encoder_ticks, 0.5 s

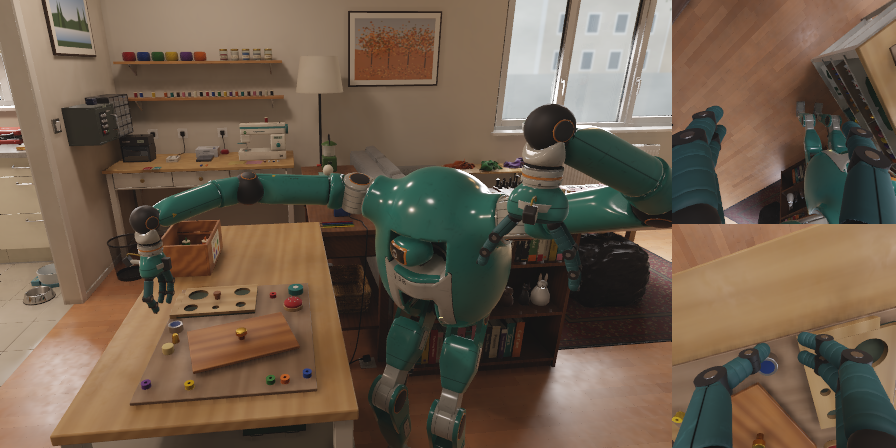R joints 102 74 -87 46 -75 85 -34, 591 -527 71, -1 -1 -100, -88 -47 2, 30, tips 0 -24 146, 12 23 147, -12 23 147. L joints 131 90 -71 99 -62 115 -45, 425 325 335, 0 0 -100, 0 -100 0, 126, tips 0 75 145, 12 -74 147, -12 -74 147. Torso joints 412. Base. Camera 1161 444 662, -77 -54 -34, -57 82 -1
3212,2891,1057,2573,1196,3015,1659,30,0,-24,146,12,23,147,-12,23,147,3541,3074,1241,3177,1338,3357,1539,126,0,75,145,12,-74,147,-12,-74,147,412,0,0,2048

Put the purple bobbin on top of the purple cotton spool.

3213,2888,1056,2568,1195,3016,1658,30,0,-24,146,12,22,147,-12,23,147,3538,3073,1240,3173,1336,3356,1535,126,0,75,145,12,-74,147,-12,-74,147,412,36,26,2089
